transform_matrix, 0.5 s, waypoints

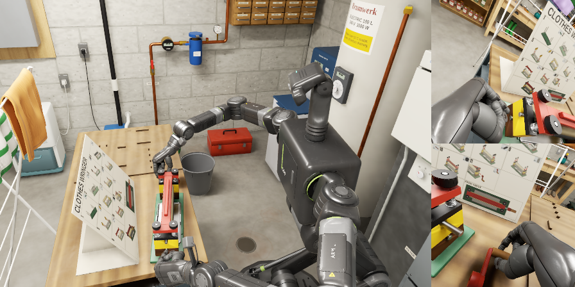R 534 -264 29, -4 34 -94, 99 11 0, 4, tips 15 33 124, 18 60 125, 6 45 63, -10 43 56, -22 42 51. L 505 180 83, 11 -90 -41, -93 -24 29, 0, tips 21 -44 80, 18 -47 124, 6 -44 75, -10 -40 66, -23 -39 60. Base. Camera 443 807 881, -10 -84 -54, -99 10 3
right matrix: -0.107 0.993 -0.041 0.534 0.935 0.114 0.335 -0.264 0.338 -0.003 -0.941 0.029; gripper: 0.004; thumb: 0.015 0.033 0.124; index: 0.018 0.060 0.125; middle: 0.006 0.045 0.063; ring: -0.010 0.043 0.056; little: -0.022 0.042 0.051
left matrix: 0.364 -0.925 0.106 0.505 -0.353 -0.242 -0.904 0.180 0.862 0.291 -0.415 0.083; gripper: 0.000; thumb: 0.021 -0.044 0.080; index: 0.018 -0.047 0.124; middle: 0.006 -0.044 0.075; ring: -0.010 -0.040 0.066; little: -0.023 -0.039 0.060
base: 0.000 0.000 0.000

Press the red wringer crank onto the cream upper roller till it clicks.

right matrix: -0.102 0.990 -0.100 0.535 0.977 0.119 0.178 -0.262 0.188 -0.080 -0.979 0.019; gripper: 0.000; thumb: 0.020 0.053 0.117; index: 0.019 0.041 0.117; ring: -0.010 0.044 0.055; little: -0.021 0.041 0.051
left thumb: 0.021 -0.044 0.081; index: 0.017 -0.047 0.125; middle: 0.006 -0.043 0.074; little: -0.023 -0.039 0.059
